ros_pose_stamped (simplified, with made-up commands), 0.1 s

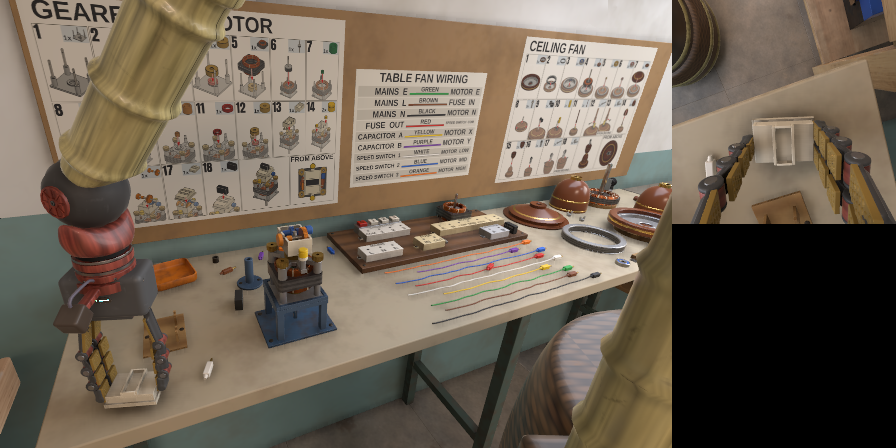R 213 641 38, 0 0 -100, -14 99 0, 61. Camera -174 368 459, 91 -1 -41, 1 -100 4
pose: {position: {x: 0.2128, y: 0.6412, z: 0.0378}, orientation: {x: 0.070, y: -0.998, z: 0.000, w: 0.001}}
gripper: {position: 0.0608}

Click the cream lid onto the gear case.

pose: {position: {x: 0.2271, y: 0.6248, z: 0.0748}, orientation: {x: 0.022, y: -1.000, z: 0.000, w: 0.002}}
gripper: {position: 0.0486}
